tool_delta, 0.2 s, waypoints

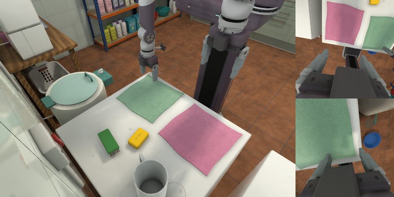R -14 599 752, 2 100 -3, -66 3 75, 83. L 213 345 468, 0 100 0, -69 0 73, 94. Camera 637, -3 72 69, 100 4 0

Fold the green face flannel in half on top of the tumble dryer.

R500500501500500499500 L499500500500500500500
